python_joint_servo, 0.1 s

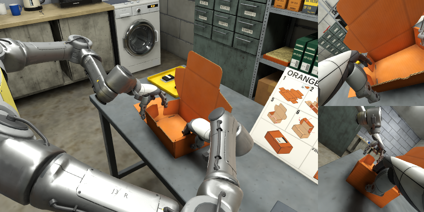R joints 49 55 -50 96 124 -51 -66, 612 -140 51, 4 43 -90, -1 90 43, 11, tips 16 35 134, 25 63 135, 6 61 135, -11 48 65. L joints 66 42 -82 126 26 -97 107, 588 66 81, 13 2 -99, -98 -16 -13, 93, tips 10 1 133, 26 -106 135, 6 -109 134, -11 -43 71. Torso joints 672. Base. Camera 155 -675 667, 44 71 -55, 84 -54 -3
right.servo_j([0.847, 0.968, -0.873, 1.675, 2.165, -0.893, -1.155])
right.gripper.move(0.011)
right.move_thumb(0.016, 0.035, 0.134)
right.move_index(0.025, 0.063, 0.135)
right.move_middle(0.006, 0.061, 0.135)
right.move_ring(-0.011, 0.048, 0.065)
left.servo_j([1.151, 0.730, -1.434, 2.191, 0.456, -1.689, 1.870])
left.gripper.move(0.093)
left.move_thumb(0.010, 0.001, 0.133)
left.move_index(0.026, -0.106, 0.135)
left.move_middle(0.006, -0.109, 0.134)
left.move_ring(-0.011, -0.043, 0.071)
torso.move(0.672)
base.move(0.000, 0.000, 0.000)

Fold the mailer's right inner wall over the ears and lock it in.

right.servo_j([0.830, 0.927, -0.886, 1.617, 2.178, -0.927, -1.174])
right.gripper.move(0.000)
right.move_thumb(0.016, 0.038, 0.133)
right.move_index(0.026, 0.063, 0.135)
right.move_middle(0.006, 0.061, 0.134)
right.move_ring(-0.011, 0.045, 0.065)
left.servo_j([1.154, 0.730, -1.431, 2.185, 0.462, -1.684, 1.865])
left.move_thumb(0.010, 0.001, 0.134)
left.move_ring(-0.011, -0.043, 0.072)
torso.move(0.670)
base.move(0.000, 0.000, 0.001)
